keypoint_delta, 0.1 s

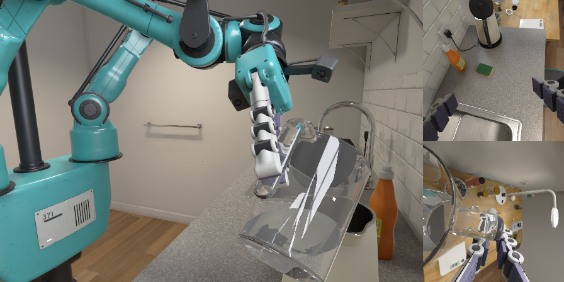R 58 71 249, -10 62 -78, -47 -72 -51, 9. L 192 -8 905, 0 73 -68, -100 0 0, 116. Camera 398, 0 18 98, 100 2 0

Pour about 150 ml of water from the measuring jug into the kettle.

R508500509492487490502499500 L500500500
